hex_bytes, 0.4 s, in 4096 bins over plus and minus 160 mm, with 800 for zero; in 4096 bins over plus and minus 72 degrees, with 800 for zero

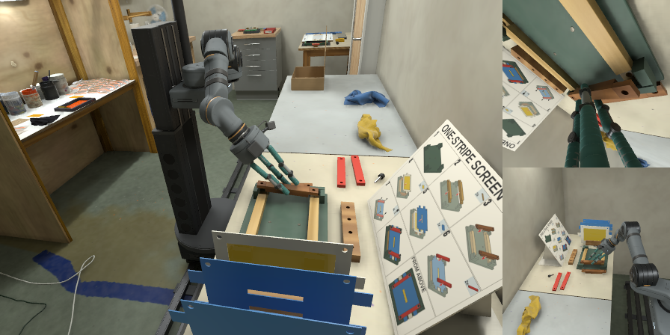R 74 507 726, 63 77 -13, -75 64 15, 30. Base. Camera 572, -4 52 85, 100 7 0

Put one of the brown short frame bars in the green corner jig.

7F57FC87C84F7FD803D75800800800
